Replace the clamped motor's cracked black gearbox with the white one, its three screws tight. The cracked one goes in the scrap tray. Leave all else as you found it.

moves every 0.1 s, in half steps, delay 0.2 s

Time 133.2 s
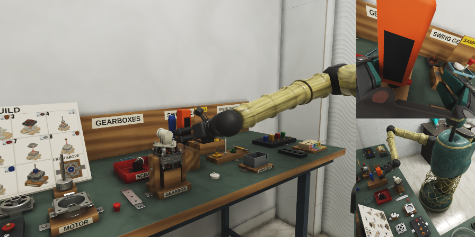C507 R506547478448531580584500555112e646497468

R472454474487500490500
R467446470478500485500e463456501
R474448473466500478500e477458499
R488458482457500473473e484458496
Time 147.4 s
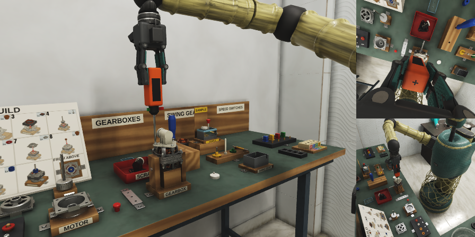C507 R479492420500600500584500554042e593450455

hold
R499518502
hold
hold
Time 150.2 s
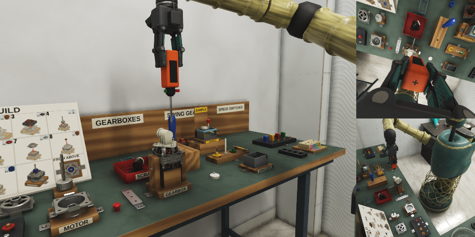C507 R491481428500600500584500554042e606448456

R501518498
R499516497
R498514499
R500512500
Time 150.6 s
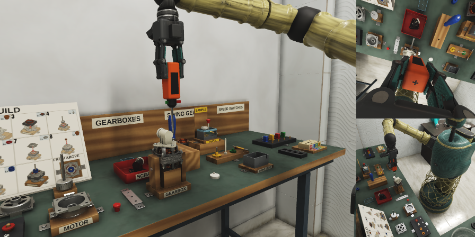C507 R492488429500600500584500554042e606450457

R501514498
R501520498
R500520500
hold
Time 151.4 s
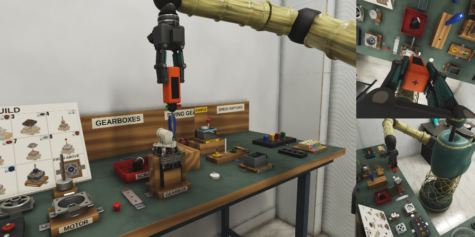C507 R492491429500600500584500554042e607451458

hold
hold
hold
hold
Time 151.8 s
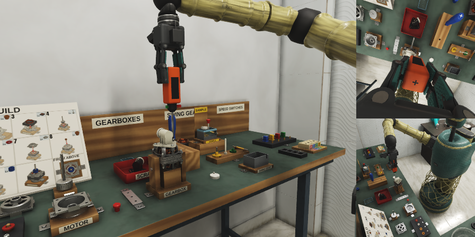C507 R492491428500600500584500554042e607452458

R497516501
hold
hold
R498516499
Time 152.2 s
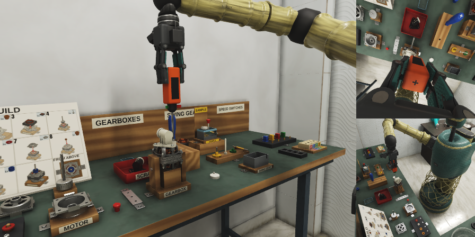C507 R492491429500600500584500554042e607452458

hold
hold
hold
R499516502
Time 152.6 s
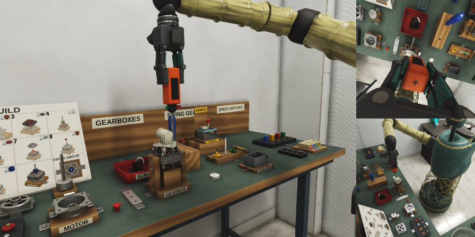C507 R492492429500600500584500554042e607452458

hold
hold
R498516499
hold
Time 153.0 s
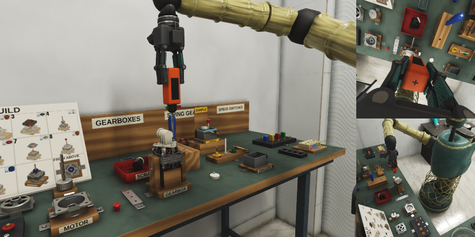C507 R492492429500600500584500554042e607452458

hold
hold
R497516501
hold
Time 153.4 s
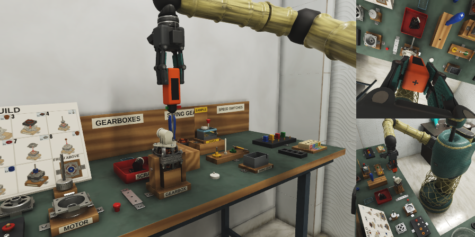C507 R492492429500600500584500554042e607452458

R498516499
hold
hold
hold
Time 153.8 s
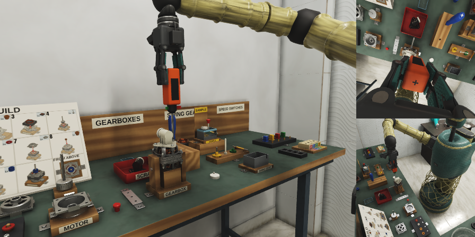C507 R492492429500600500584500554042e607452458

hold
hold
hold
hold
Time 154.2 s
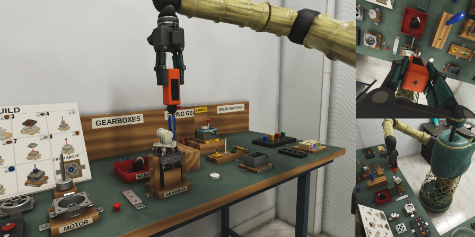C507 R492492429500600500584500554042e607452458

hold
hold
hold
hold
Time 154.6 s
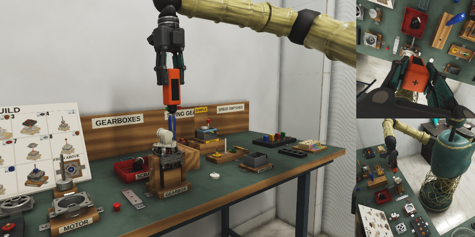C507 R492492429500600500583500555042e607452458

hold
R498508499
R498500499
R500494500e497502501
R500482500
R500458500
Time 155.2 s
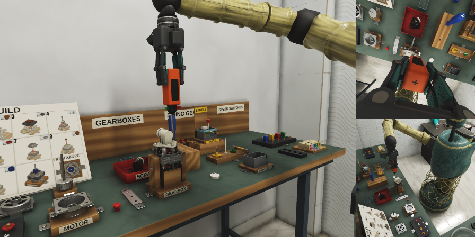C507 R491492429500600500584500555042e607452458

R501432503
R506416513
R510450530
R514486568
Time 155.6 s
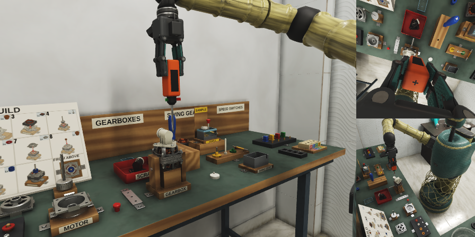C507 R492483430500600500584500554042e606450457

R522506597e530528516
R530512606e533536519
R529516608
R528534605500498500500
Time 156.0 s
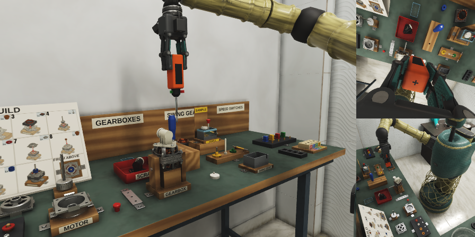C507 R496481446500600500584500554042e611451458

R524552593
R517568560
R509580527
R502572507e510536513
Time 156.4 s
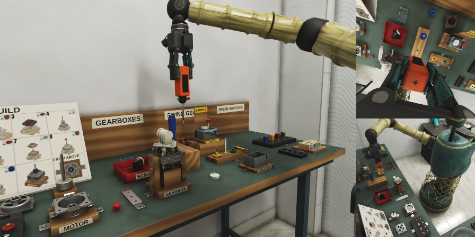C507 R501490468500600499584500554042e617458461

R498556499
R499538497
R499522497
R501508496
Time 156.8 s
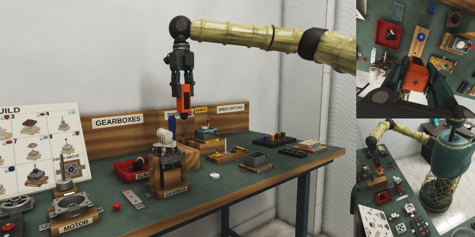C507 R501505470500600500584500555042e620465464

hold
hold
R498496499
hold
hold
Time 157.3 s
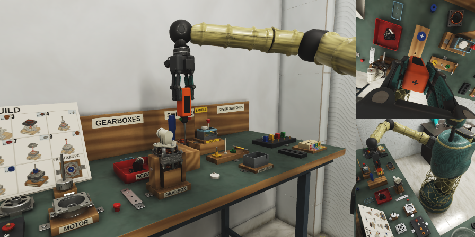C507 R502507470500600500584500555042e620466464

hold
R497510503
R495522507
R496526505
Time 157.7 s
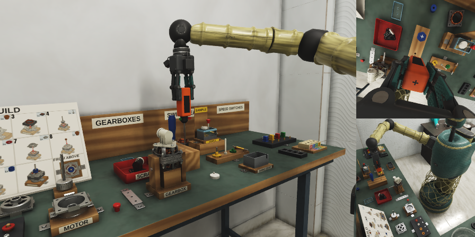C507 R501507470500600500584500555042e620466464

R497526501
R499536497
R501546498
R501552498
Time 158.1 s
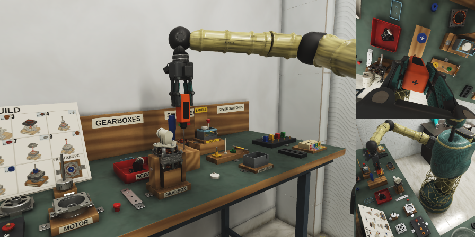C507 R501514471500600500584500555042e620468465

R501548498e503526508
R499536497
R499520497
R501508498
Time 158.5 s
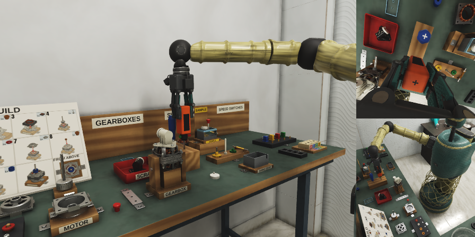C507 R501525471500600500584500555042e620473467

R501500498
hold
hold
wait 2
R499496497
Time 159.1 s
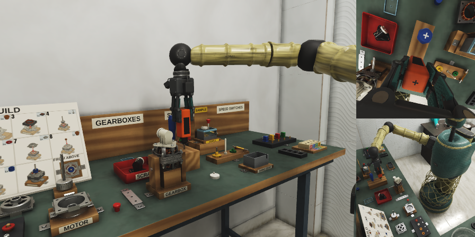C507 R501527471500600500584500555042e621475467

hold
R499496497
hold
hold
R501498498500500500516
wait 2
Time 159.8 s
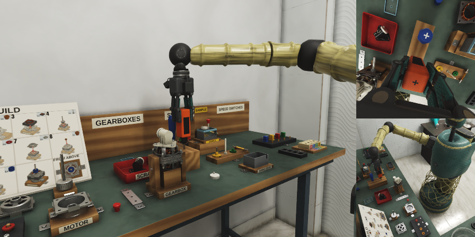C507 R501527471500600500584500555042e620475467

hold
R498490499
R498470499
R500446496502500501500
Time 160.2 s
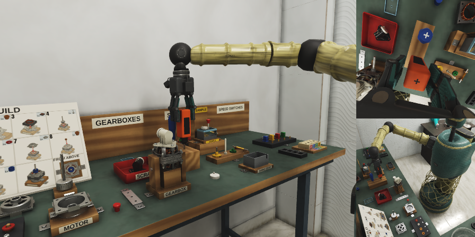C507 R501527470500600500584500555058e621474467

R501430492505500504500
R503432482517498511500
R509446465532496521500e551478490
R513456449548496532522e568486490
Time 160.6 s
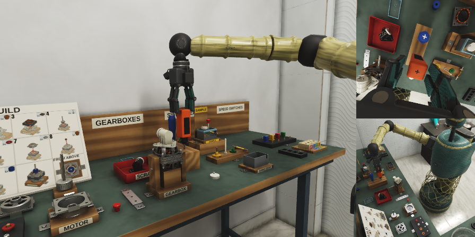C507 R501517470499600502584500555058e621470466

R515456439556496539500e576486487
R514454437558494540500e566486485
R512458440553494536500e549492489
R510464448543496532500
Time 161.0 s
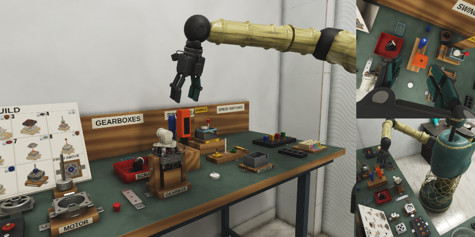C507 R503506460476591534582501557079e634465463

R507472460535496526500
R507480471527498519500
R503486482517498511500
R502492490510498506500
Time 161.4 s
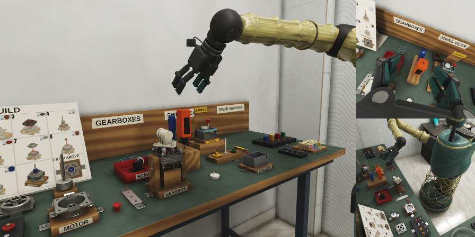C507 R506498449454566560580501560080e643464461

hold
hold
R498500499
hold
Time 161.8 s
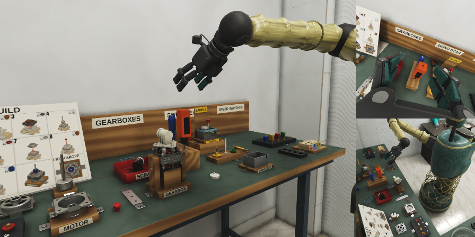C507 R507496446450557565579500561080e644464461

hold
hold
R499502502
hold
R500500500
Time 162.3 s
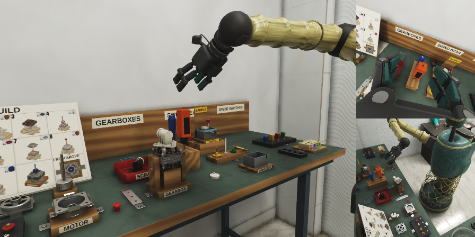C507 R507496446450557565579500561080e644464461

hold
hold
hold
hold
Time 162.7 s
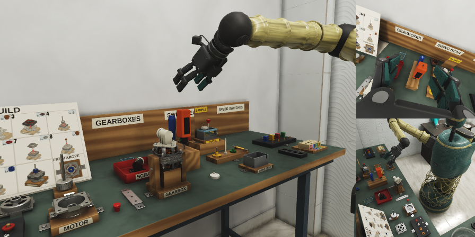C507 R507496446450557565579500561080e644464461

hold
hold
hold
hold
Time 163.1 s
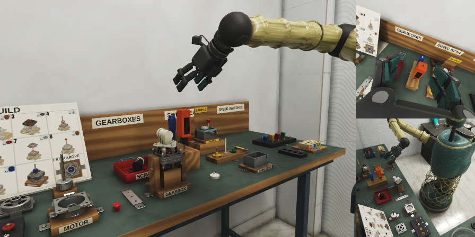C507 R507496446450557565579500561080e644464461

done
